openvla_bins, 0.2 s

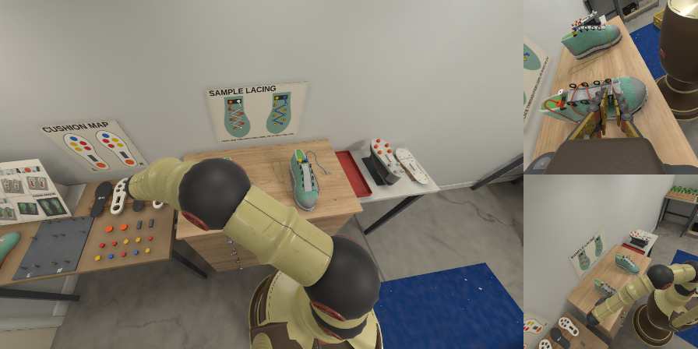R -166 83 777, 72 16 67, 2 96 -26, 12. Camera 1732, 1 -58 -82

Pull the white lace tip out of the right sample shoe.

127 129 129 139 138 116 23
